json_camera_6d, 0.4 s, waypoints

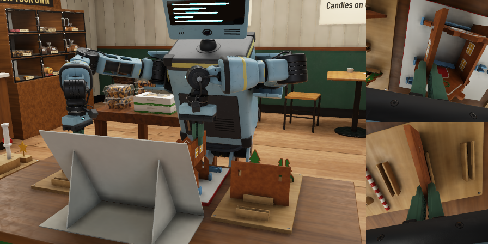R -369 89 1341, 1 97 25, -37 23 -90, 6. L 48 63 1218, 1 97 25, -94 -7 33, 6. Base. Camera 515, -1 -97 -24
{"right": {"position": [-0.369, 0.089, 1.341], "rotation": [0.931, 0.082, -0.357, -0.366, 0.234, -0.901], "gripper": 0.006}, "left": {"position": [0.048, 0.063, 1.218], "rotation": [-0.336, 0.239, -0.911, -0.942, -0.074, 0.328], "gripper": 0.006}, "base": [0.000, 0.000, 0.000]}

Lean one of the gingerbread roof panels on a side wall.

{"right": {"position": [-0.369, 0.088, 1.341], "rotation": [0.935, 0.067, -0.349, -0.355, 0.230, -0.906], "gripper": 0.000}, "left": {"position": [0.049, 0.099, 1.227], "rotation": [-0.337, 0.233, -0.912, -0.941, -0.067, 0.330], "gripper": 0.000}, "base": [0.000, 0.000, 0.000]}
